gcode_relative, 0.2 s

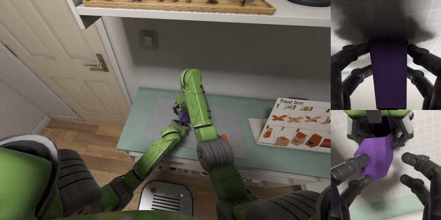R 525 -35 942, -1 0 -100, 31 95 0, 44, tips 19 -30 146, 18 30 147, -18 30 146, -18 -30 146. L 494 -37 834, 65 -23 -73, 33 94 0, 48, tips 18 35 146, 18 -29 146, -18 -24 145, -18 31 146. Base. Camera 105 11 1532, 58 9 -81, 15 -99 0

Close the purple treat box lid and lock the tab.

T1 G91 G1 X-1.3 Y-8.0 Z-18.2 A0.9 B1.9 C0.0 S44.2
T2 G91 G1 X0.0 Y0.0 Z0.0 A0.0 B0.0 C0.0 S33.0
